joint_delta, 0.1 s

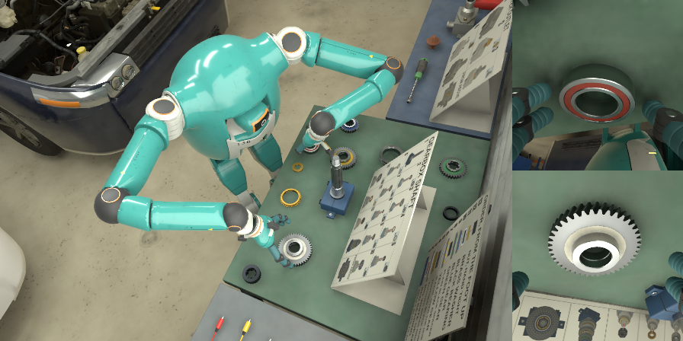R joints 104 75 -88 112 97 -47 -93, 517 -141 867, 19 42 -89, -87 49 4, 118, tips 0 -68 145, 12 67 147, -12 67 147. L joints 76 59 -62 133 -80 98 2, 241 157 820, -45 7 -89, -1 -100 -7, 76, tips 0 47 146, 12 -46 147, -12 -46 147. Torso joints 414. Base. Camera 984 -316 1907, -57 19 -80, 54 82 -19

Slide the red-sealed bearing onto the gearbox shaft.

R500500500500500500500501t500500500i500500500m500500500 L500500500500500500500484t500489500i500516500m500500500 B500500500
